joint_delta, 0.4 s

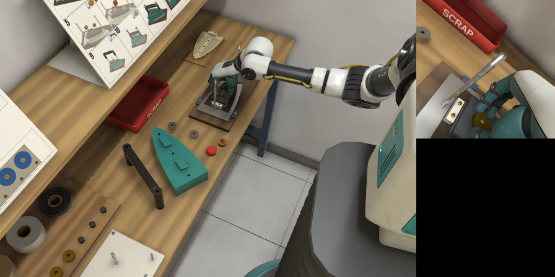R joints 4 36 80 34 -50 3, 454 -488 65, -1 0 -100, 99 -14 -1, 18, tips 16 30 124, 24 62 125, 6 63 124, -10 40 60, -21 40 54. Torso joints 457. Base. Camera 246 435 1035, 16 -59 -79, -96 -28 1

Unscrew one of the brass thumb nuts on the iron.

R500509499535505455485t501521493i498490497m500492497r500501498l500500498 B500500500
